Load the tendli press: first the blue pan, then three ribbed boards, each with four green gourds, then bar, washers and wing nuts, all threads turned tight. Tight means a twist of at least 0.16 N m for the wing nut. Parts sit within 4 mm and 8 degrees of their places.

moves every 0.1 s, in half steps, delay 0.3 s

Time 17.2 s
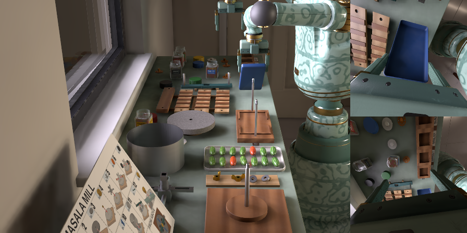C523 R559633812500600500600500504110e603592868 L575659729499600499600501494100e572581659

L482474397501502498500
L482490392
L482498390498502499500
L482500390
L482500390
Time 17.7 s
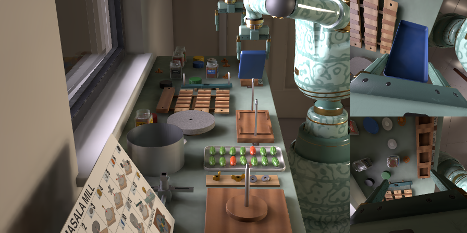C523 R560633812500600500600500504110e603592868 L571640709500600500600500493100e583572639

L481502390500502500500
L482510392
L481526398
L486558424498500499500
L492586454
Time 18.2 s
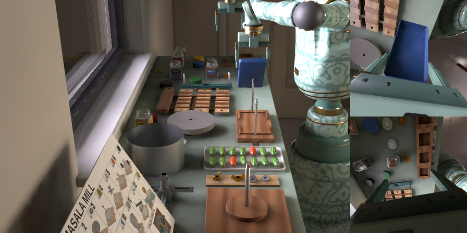C523 R560633812500600500600500504110e603592868 L566640681500600500600500491100e601579618

L495602479
L498606493
L501608498
L502602501
L501580503
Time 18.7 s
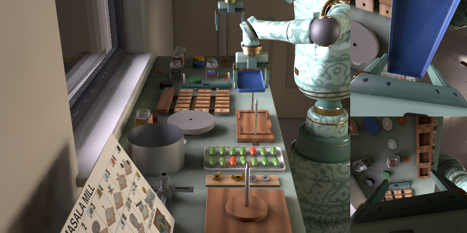C523 R560633812500600500600500504110e603592868 L563656665502600500600498491100e610589611

L501554503
L499528502
hold
L502500501
hold
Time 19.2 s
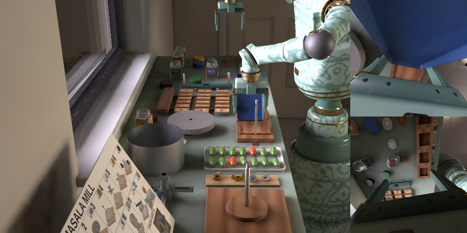C523 R559633812500600500600500504110e603591868 L563678664501600500600499490100e608599613

hold
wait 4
L501490498
L500484494499500502500
L501482485499502502500
L503484480499502502500
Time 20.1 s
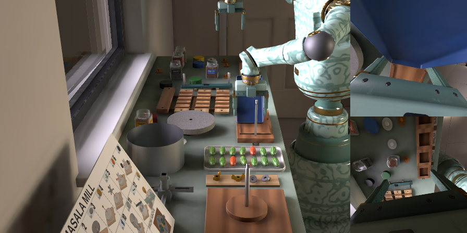C523 R559633812500600500600500504110e603591868 L563681664501600500600499490100e607600613

L503488471497500501500
L503492465493500502500
L504498467485500501500
L504502472478500502500
L504506474473500503500
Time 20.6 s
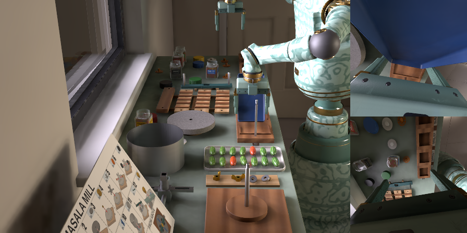C523 R560633812500600500600500504110e603591868 L564677659500600498599500490100e611598611

L504506474473500504500
L506506474473500504500
L506506474473500503500
L504506478474500501500
L503504482478500502500
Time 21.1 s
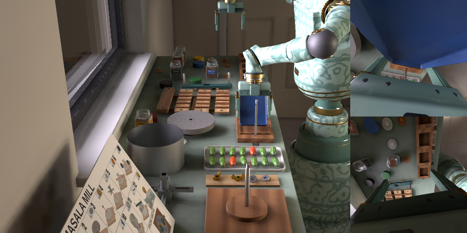C523 R559633812500600500600500504110e603592868 L565678651497597477599500490100e610598611

L502502488487500501500
hold
hold
hold
L501504498
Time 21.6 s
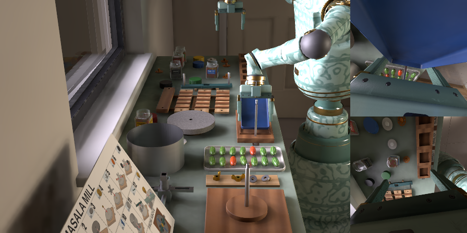C523 R559633812500600500600500504110e603591868 L565680647496591460599500489100e605599614

L501512496
L501514496501500498500
L501510498503500499500
L501506503507500498500
L500504504509500499500
L500504504511500500500
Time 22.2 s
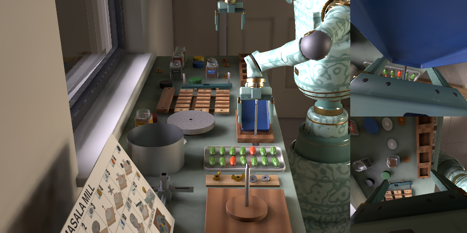C523 R560633812500600500600500504110e603592868 L565682646496591460599499490100e605600614

L500506504513500499500
L502506505513500499500
L502508505513500499500
L502508505513500499500
L500506504513500499500
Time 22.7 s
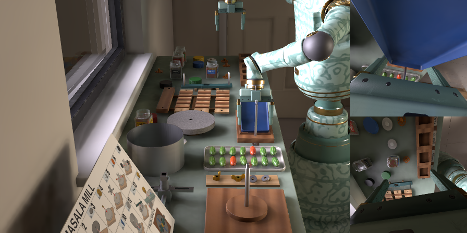C523 R560633812500600500600500504110e603591868 L565683647497594467599499490100e607601613

L500506504511500500500
L500506504511500500500
hold
hold
L502498501502500501500
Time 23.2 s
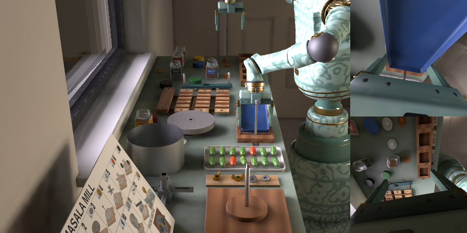C523 R560633812500600500600500504110e603592868 L566685648498597476599499489100e610601611

hold
hold
L500498500496500499500
L501498498492500499500
L501498498489500500500e481494510
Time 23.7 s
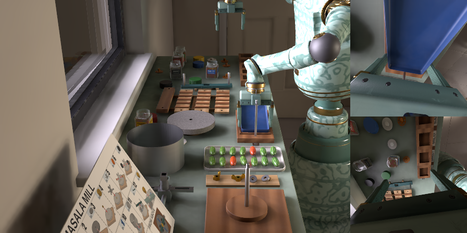C523 R559633812500600500600500504110e603591868 L566686648498598480599499489100e612601611

L501498498489500500500
L501498498491500501500
L501500498491500501500
L501498498491500501500
L500498500491500501500
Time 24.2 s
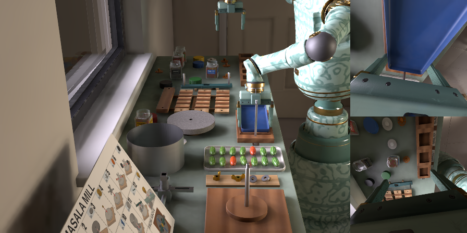C523 R560633812500600500600500504110e603592868 L566686648499596473599498489100e608601612

L500498500494500500500
L502500501494500500500
L503500499493500502500
L502500501493500502500
hold
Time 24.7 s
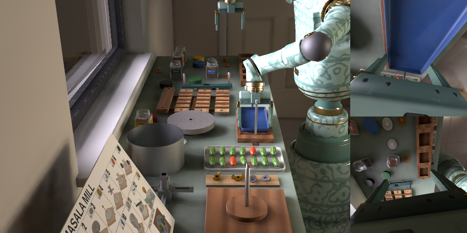C523 R559633812500600500600500504110e603592868 L566686648498594466599498490100e605601614

hold
L501500498498500499500
hold
hold
L501498498501500498500
hold
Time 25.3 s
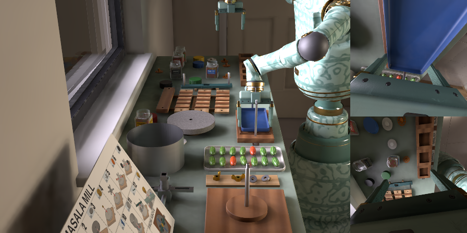C523 R560633812500600500600500504110e603592868 L566685647497592462599499490100e604601615

hold
L500500500497500501500
L500500500496500500500
L502500501496500500500
hold
hold
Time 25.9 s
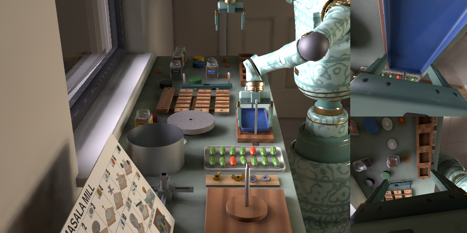C523 R560633812500600500600500504110e603592868 L566685647497592461599498490100e604601615

L502502501501500498510
hold
hold
hold
hold
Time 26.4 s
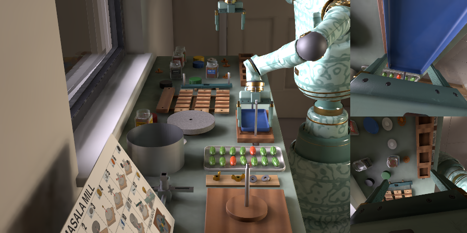C523 R560633812500600500600500504110e603592868 L566685647497591459599499490100e603601616

hold
L498482499
L498460499
L500426500
L503402499
L502388501
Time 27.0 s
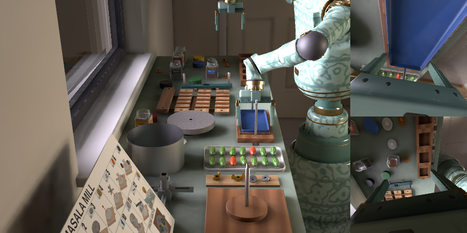C523 R559633812500600500600500504110e603592868 L565683647497591459599498490110e603601616

L500390506500500500461
L490402531503500499500
L480420559505500498500
L469450587509500499500
L465480602511500498500
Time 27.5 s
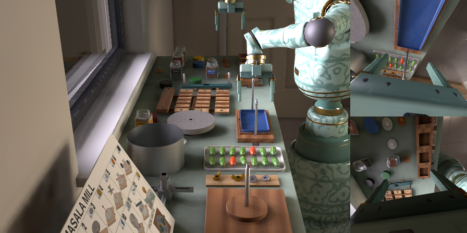C523 R560633812500600500600500504110e603592868 L565658648497592460599499490087e607589613

L462496610513500499500
L462500610515500499500
L461500612515502499500
L461500612515502499500
L461500612515500499500
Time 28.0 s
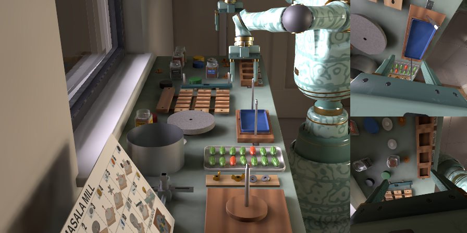C523 R559633812500600500600500504110e603592868 L556649673498595468599499490071e592581625

L462502610515500499500
L463514608515500499500
L466532600515500501500
L474564572510500502500
L484586541
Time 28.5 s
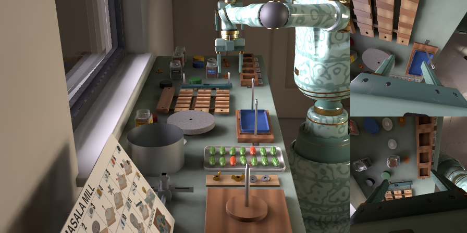C523 R559633812500600500600500504110e603591868 L547649699499598479599499489071e578582645

L494580515504500501500
L499558504
L501532498
hold
hold
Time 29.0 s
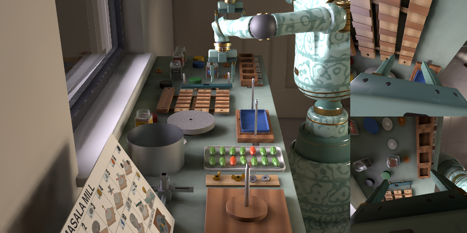C523 R559633812500600500600500504110e603592868 L542666715499599486599499489071e572594658

hold
hold
L501518498
L499538497497502501500
L498560495
L498570495
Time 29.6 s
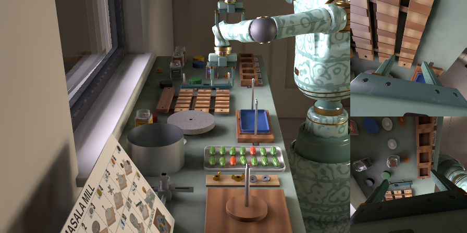C523 R560633812500600500600500504110e603592868 L542669715499599487599500489071e572597658

L499568497
L500554500
L500540500
L500530500
L501518498
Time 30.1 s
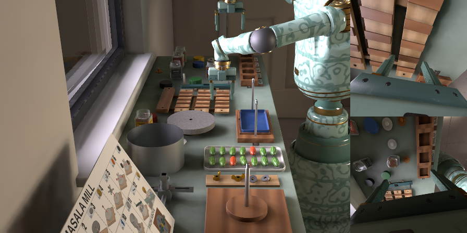C523 R559633812500600500600500504110e603592868 L541685714498599485599500488071e573606660

hold
hold
L502498501
L502498501500500500460
L502498501500500500460
L500498500500500500460
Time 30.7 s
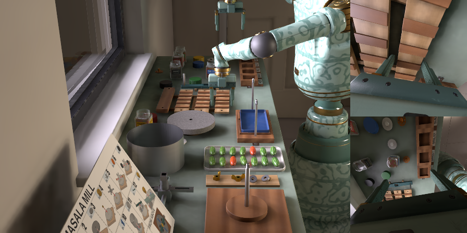C523 R559633812500600500600500504110e603592868 L541690714498599485599500488071e573611661

L500498500500500500490
L500498500500500500490
L502498501500500500490
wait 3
L500482500
L500460500
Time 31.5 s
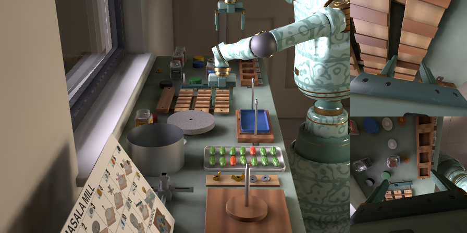C523 R559633812500600500600500504110e603592868 L541690714498599485599500488058e573611661

L501430498
L503408499
L503394497
L505392491
L509396476498500499500
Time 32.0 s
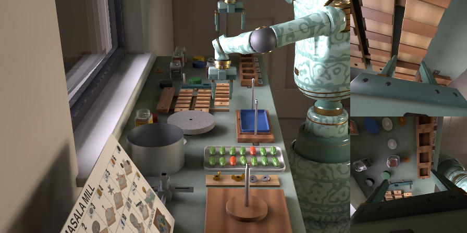C523 R559633812500600500600500504110e603592868 L541680714498599485599501488058e573606659

L518404458
L528424434499500497500
L534446417500500496500
L539470406500498494500
L543486401500498494500
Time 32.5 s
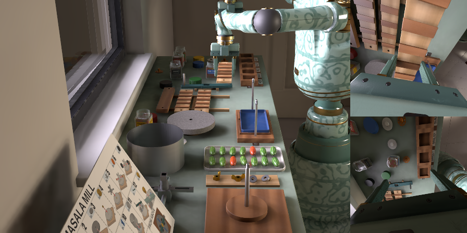C523 R559633812500600500600500504110e603592868 L544654708498599485599501488058e574589652

L544496397
L544498397498500495500
L544500397498498495500
L542500398498498495500
L541502400500498494500
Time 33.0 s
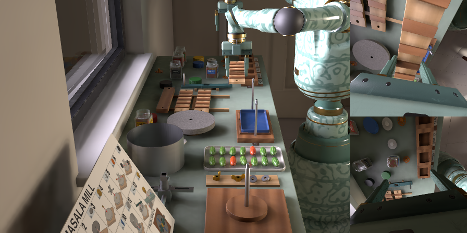C523 R559633812500600500600500504110e603592868 L554649683501599486599497488058e587584630

L539504406
L533510427500500496500
L521510450
L509508476
L503502493
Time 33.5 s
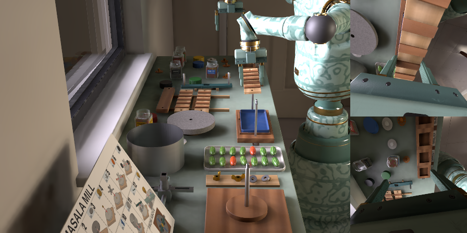C523 R560633812500600500600500504110e603592868 L564649658506599486599493490058e607587613

hold
hold
L501500496501498503500
L500504496
L500508496501498503500
L499512497
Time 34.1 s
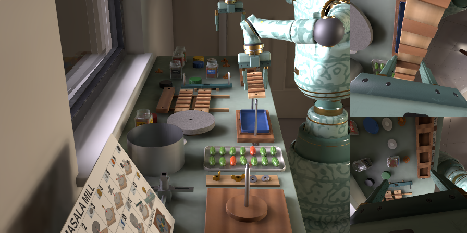C523 R560633812500600500600500504110e603592868 L566651653507599485599492489058e613588610

L499514497
L500514500
L502510501
hold
hold
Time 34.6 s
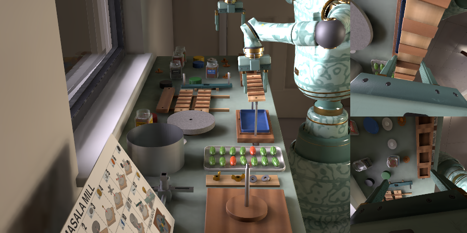C523 R560633812500600500600500504110e603592868 L566653652505599486599493491058e614590609

hold
L500502500
L500508500
L500514500
L500516500500502500500
L500516500
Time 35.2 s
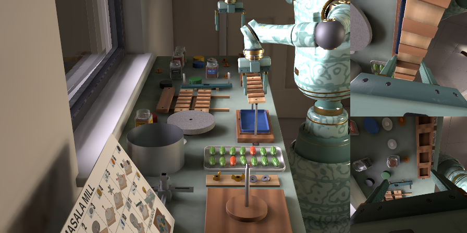C523 R560633812500600500600500504110e603592868 L566655652505599486599493491058e614590609

L502516501
hold
L502516501501500498500
hold
hold
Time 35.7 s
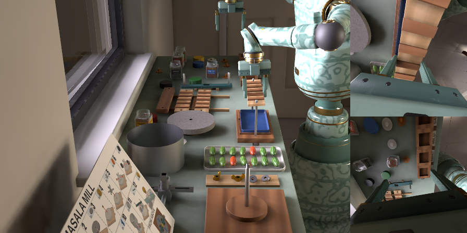C523 R560633812500600500600500504110e603591868 L566658652505599485599494490058e613591609

L501504503
L501496503503500499500
L501492503
hold
L500498500500500500500
